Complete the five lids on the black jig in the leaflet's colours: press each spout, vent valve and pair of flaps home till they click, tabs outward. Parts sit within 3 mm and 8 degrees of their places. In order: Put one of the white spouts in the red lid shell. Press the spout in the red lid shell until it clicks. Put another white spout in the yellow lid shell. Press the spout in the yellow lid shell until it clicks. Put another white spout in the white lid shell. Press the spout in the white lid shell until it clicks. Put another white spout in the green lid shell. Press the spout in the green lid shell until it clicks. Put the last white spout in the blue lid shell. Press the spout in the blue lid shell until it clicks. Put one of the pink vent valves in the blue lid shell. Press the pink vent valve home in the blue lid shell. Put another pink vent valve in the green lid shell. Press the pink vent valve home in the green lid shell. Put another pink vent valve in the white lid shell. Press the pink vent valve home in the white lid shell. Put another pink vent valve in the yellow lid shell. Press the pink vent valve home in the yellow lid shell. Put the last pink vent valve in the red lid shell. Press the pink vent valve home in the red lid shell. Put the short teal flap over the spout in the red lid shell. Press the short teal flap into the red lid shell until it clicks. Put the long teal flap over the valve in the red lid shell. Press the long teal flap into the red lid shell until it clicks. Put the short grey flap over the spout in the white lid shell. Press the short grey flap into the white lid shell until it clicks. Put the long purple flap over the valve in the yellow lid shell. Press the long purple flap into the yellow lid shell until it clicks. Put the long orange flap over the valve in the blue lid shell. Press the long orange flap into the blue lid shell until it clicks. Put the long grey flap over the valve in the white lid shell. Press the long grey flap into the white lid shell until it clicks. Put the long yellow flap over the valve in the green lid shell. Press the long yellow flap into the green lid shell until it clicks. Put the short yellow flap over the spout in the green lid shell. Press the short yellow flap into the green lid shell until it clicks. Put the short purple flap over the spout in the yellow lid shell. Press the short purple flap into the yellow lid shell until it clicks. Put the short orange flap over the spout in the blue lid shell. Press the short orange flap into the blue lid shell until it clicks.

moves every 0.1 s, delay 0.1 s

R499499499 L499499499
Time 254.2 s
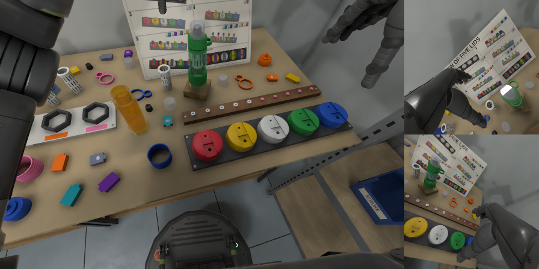C560 R562543314500600500490500599096t515488623i521606624m504606625r487607622l472604602e624504237 L479540360500600500511500401096t515512623i521394624m504394625r487393622l472396602e431541300

B496502502
B487507507
B474513514
B462520521
R497496494 B451525526
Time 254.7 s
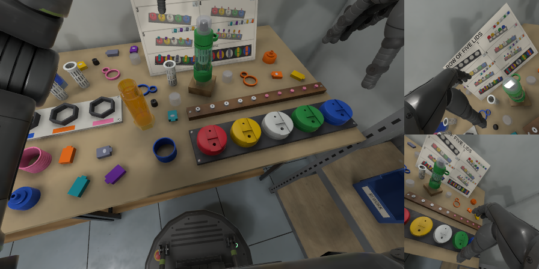C560 R561543313499600500490500599096t515488623i521606624m504606625r487607622l472604602e624503236 L478540359499600500511500401096t515512623i521394624m504394625r487393622l472396602e432541302

B445528530
B443528531
B444528530
B449525527
B458521523
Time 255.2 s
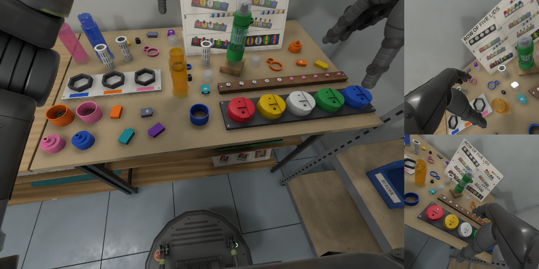C560 R562543314500600500490500599096t515488623i521606624m504606625r487607622l472604602e624504237 L479540360500600500511500401096t515512623i521394624m504394625r487393622l472396602e432541301

B469516518
B482509510
hold
hold
hold
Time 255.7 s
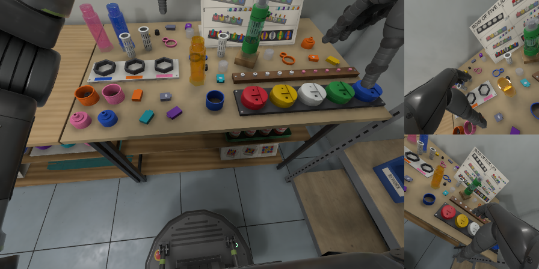C560 R562543314500600500490500599096t515488623i521606624m504606625r487607622l472604602e624504237 L479540360500600500511500401096t515512623i521394624m504394625r487393622l472396602e432541301

hold
hold
hold
hold
hold
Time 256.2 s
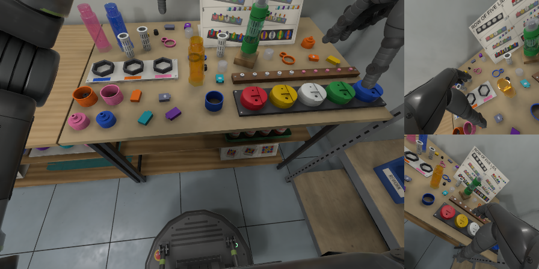C560 R562543314500600500490500599096t515488623i521606624m504606625r487607622l472604602e624504237 L479540360500600500511500401096t515512623i521394624m504394625r487393622l472396602e432541300

hold
Ri499500500m500495500r500499500
Ri497500500m500471496r500482501l500495503
Ri495500500m501447477r501452490l503467506 L498498498
Rm502448460r502438461l507440489
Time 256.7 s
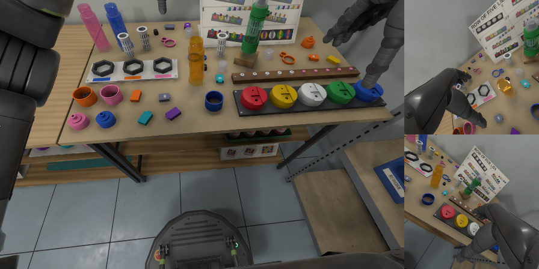C560 R562543314500600500490500599087t515488623i518605624m504574619r488583622l473593607e624504237 L479540360500600500511500401096t515512623i521394624m504394625r487393622l472396602e431541300

Ri497500500m502470456r502458450l507444460
Rr501484463l502472455
Rm500499489r501498482l501495473
Rm500500497
Rr500500495l501500498
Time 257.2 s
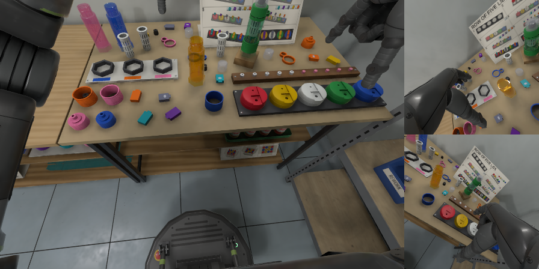C560 R562543314500600500490500599072t515488623i515605624m506544575r490540569l479538563e624504237 L479540360500600500511500401096t515512623i521394624m504394625r487393622l472396602e431541300

R500498499r500500498l501500498
R505497500
R512495503501500502500r500500499l500500498e506509496
R519495505502500503500e509514493
R526495507502500503500e512519493
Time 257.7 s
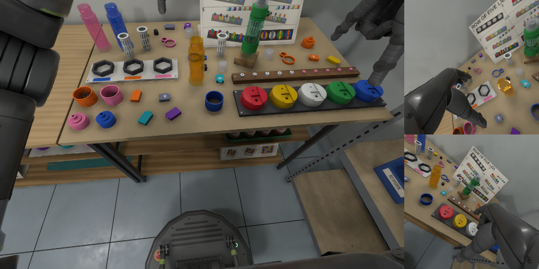C560 R566542315497600501490499599072t515488623i515605624m506544575r490540566l479538561e626507235 L479540360500600500511500401096t515512623i521394624m504394625r487393622l472396602e431541300

R532496508502500504500l500501499e514526493
R536498510501499505500e515530494
R539503511501498505500e515534496
R540508512501496505500e514538500
R537514513501494505500e513542505
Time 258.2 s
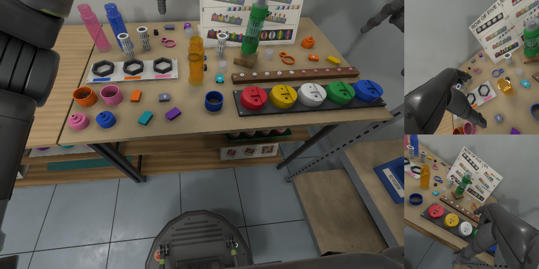C560 R585543321488599503487496599072t515488623i515605624m506544575r490540566l479539560e633523233 L479540360500600500511500401096t515512623i521394624m504394625r487393622l472396602e431541300

R533521516500491505500e511544511
R527526519500489504500e508542517
R519530522501487503500e505541522 L499499499
R509532524501485501500e502537528
R500533527501482500500e498535535
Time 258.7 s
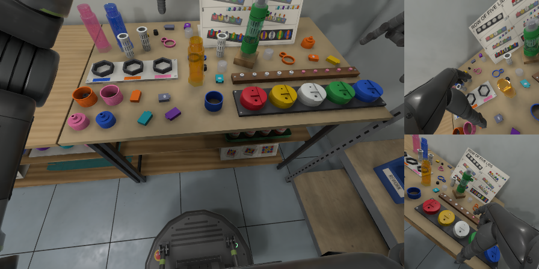C560 R597557331480598500467493594072t515488623i515605624m506544575r490540566l479539560e636544242 L479540360500600500511500401096t515512623i521394624m504394625r487393622l472396602e431541300

R493532528501481498500e494529538
R486528529502480497500e491521538
R481524528502480495500e488514540
R478519526503480494500e487509537
R477516524503481493500e486504535
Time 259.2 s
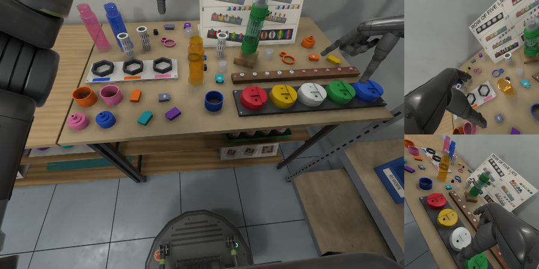C560 R590571346487599496436494577072t515488623i515605624m506544575r490540566l479539560e632554261 L478540359500600500511500401096t515512623i521394624m504394625r487393622l472396602e431541300

R479511521503483493500e486500531
R481507517503485493500e487498526
R484504514503488494500e488497522
R487503510503491495500e491496516
R490501507502493496500e493497512
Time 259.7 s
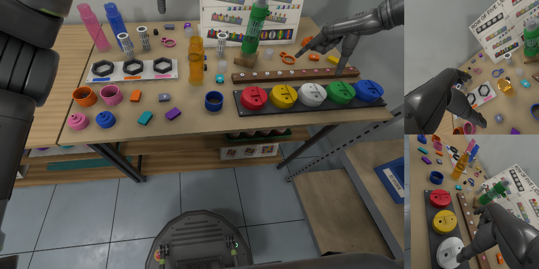C560 R582576355498600499419499559072t515488623i515605624m506544575r490540566l479539560e625553274 L479540359500600500511500401096t515512623i521394624m504394625r487393622l472396602e431541300

R494500503e496498507
hold
hold
hold
hold
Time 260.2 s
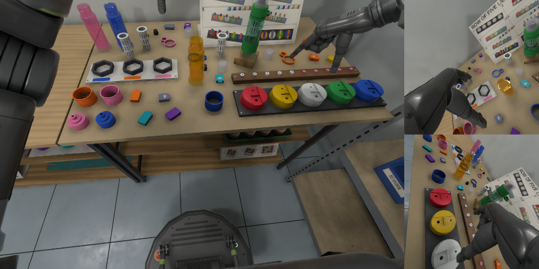C560 R581576356500600500417500556072t515488623i515605624m506544575r490540566l479539560e625553275 L479540359500600500511500401096t515512623i521394624m504394625r487393622l472396602e431541300

hold
hold
R499498499
R499497498
R498497498
hold
R499498499
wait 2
R491502502500504500500t500505501i500490501
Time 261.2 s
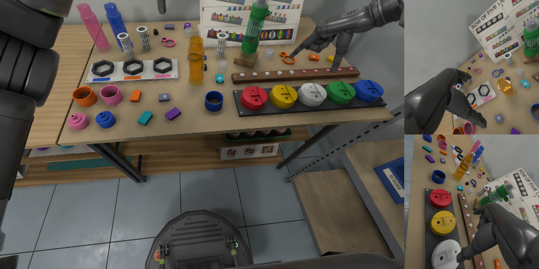C560 R581575356500600500417500556072t515488623i515605624m506544575r490540566l479539560e625552275 L479540359500600500511500401096t515512623i521394624m504394625r487393622l472396602e431541300

R482506506501509500500t500511501i500485501
R469513512501517501500t500511501i500485496
R459517516502524501500t500511499i500487488
R452521518502528501500t500510494i501488483
R450521519502529501500t500512487i501490488
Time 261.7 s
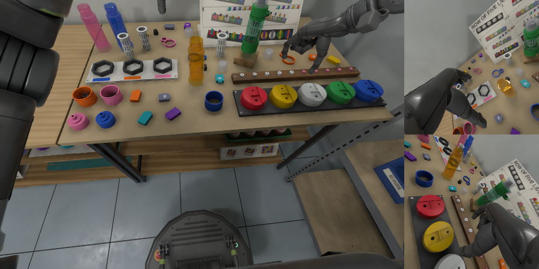C560 R568582361499600501435499576046t515503624i515582617m506544575r490540566l479539560e621555280 L479540359500600500511500401096t515512623i521394624m504394625r487393622l472396602e431541300

R450522520502529501500t500511484i501490494
R450521520503529501500t501510488i501490499
R454519518503527501500t501512494i501495500e467507531
R460517515503524501500t501510498i500495500
R474516510502516500500t500506500i500499500
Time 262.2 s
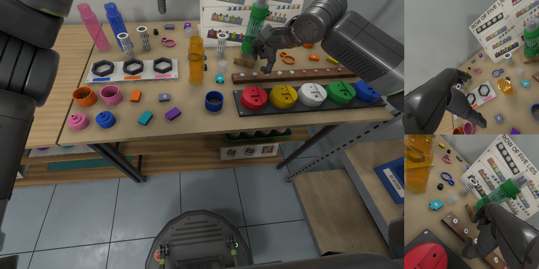C560 R544593372499600505478495598020t517521607i517569608m506544574r490540566l479539560e607559295 L479540359500600500511500401096t515512623i521394624m504394625r487393622l472396602e431541300

R487514504501508499500t500502499i501494498m500500498r500501499l500500499
R496508501t500496500i500498500m500499500r500501500l501500500
R498503500500501500500t501501500
R499499499t501504500m500500501r500500501
hold
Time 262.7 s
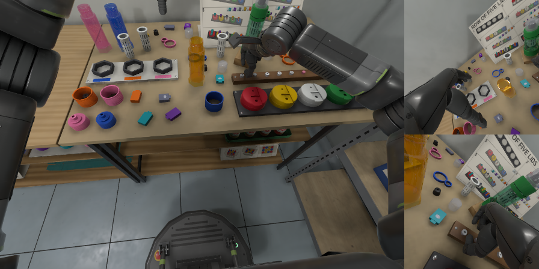C560 R539598374500600506490494599015t517524607i517565608m506543574r490541566l479539560e603561297 L479540359500600500511500401096t515512623i521394624m504394625r487393622l472396602e431541300

Rt500506498i501494498m500501499r500500499l500500499
R499502499t500501500i500501500m500501500r500499500l500499500
R499508499i500501500r500499500
R500513498m500500501r500500501
R500513498
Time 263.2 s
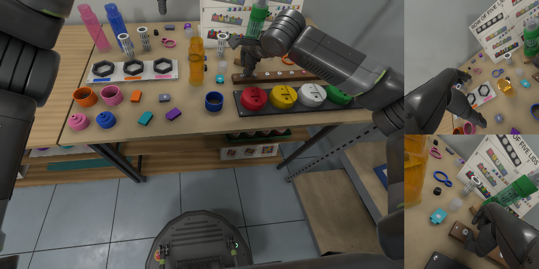C560 R539601374500600506489494599011t517529606i518565607m506544574r490540566l479538560e603563297 L479540359500600500511500401096t515512623i521394624m504394625r487393622l472396602e432541300

R500512499l500501500
R499509499
R499509499
R499508499
R499506499
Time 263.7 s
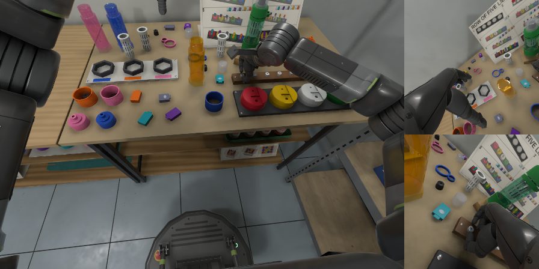C560 R539606374499600506489494599011t517529605i518565607m506544574r490540567l479539560e603565296 L479540359500600500511500401096t515512623i521394624m504394625r487393622l472396602e432541300

hold
hold
Rt501498502
Rt501498503
R500504500
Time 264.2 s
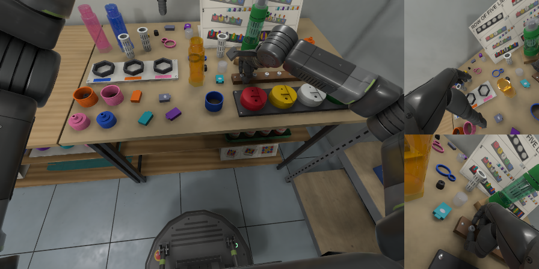C560 R539606374499600506489494599010t517529605i518565607m506544574r490540567l479539560e603565297 L479540360500600500511500401096t515512623i521394624m504394625r487393622l472396602e432541300

R500501500
R500499500t501501502i500498500
R499498499t500504501i500496500
R499499499i500496500
Rt500504500i500495500
R500499499t500498500i500495500
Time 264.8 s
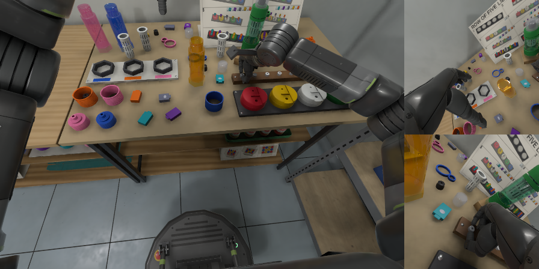C560 R539606374499600505489494599006t517532606i518562608m506544574r490540567l479539560e603565296 L479540360500600500511500401096t515512623i521394624m504394625r487393622l472396602e432541300

Ri500495500
Rt500499500i500500499
Rt501503499i501499499m500500498r500500498l500500498
Rt501504499m500500497r500500497
Rt500504499i500497499m500500497r500500497l501500497
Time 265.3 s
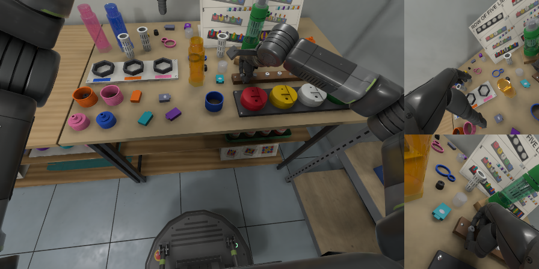C560 R539606374500600506489494599005t518532606i519559607m506544573r490540565l479539559e603565296 L479540359500600500511500401096t515512623i521394624m504394625r487393622l472396602e432541300

Rt500503499i500496499m500500497r500500497
Rt500503499m500500497r500500497l501501498
Rm500500497r500500497l500500498
Ri501496498m500500497r500500497l500500498
R499495499m500500497l500500498
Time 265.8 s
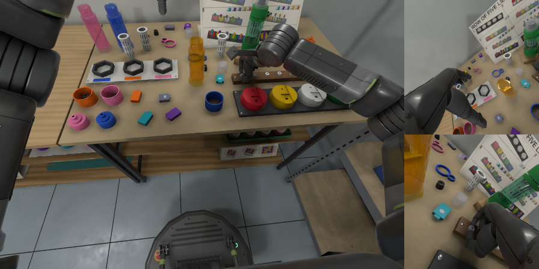C560 R539606374500600506489494599003t518533606i518559608m506544568r490540561l479540555e603565296 L479540359500600500511500401096t515512623i521394624m504394625r487393622l472396602e432541300

R499488499
R499477499m500501498r500501498l500501498e501488503
R500466497
R502466485
R505478465m500500499r499502499
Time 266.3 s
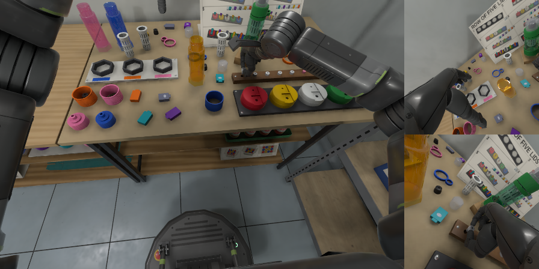C560 R539596373499600506489494599004t518533606i519559608m506545565r490541558l478541552e605559296 L479539359500600500511500401096t515512623i521394624m504394625r487393622l472396602e432541299

R509492450
R510498445
R509500448e524497476
R507501455e520496479
R505500464
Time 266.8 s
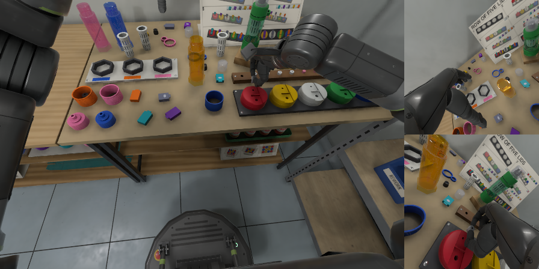C560 R544592347499600507490493599004t518533606i519559608m506545564r490542557l478541552e617558285 L479539359500600500511500401096t515512623i521394624m504394625r487393622l472396602e431541300

R503500474
R501500484
hold
R499499498500500500500
hold
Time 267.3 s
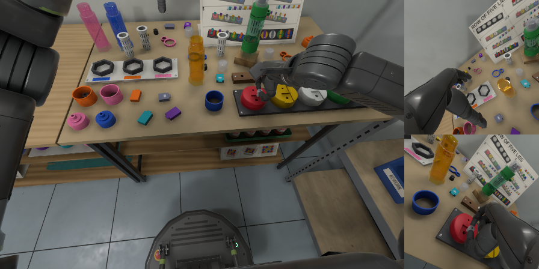C560 R545593340499600506490494599004t518533606i519559608m506545564r490542557l478541552e620558281 L479539359500600500511500401096t515512623i521394624m504394625r487393622l472396602e432541300

hold
R500505498
R500512497
R500514497
R500509498
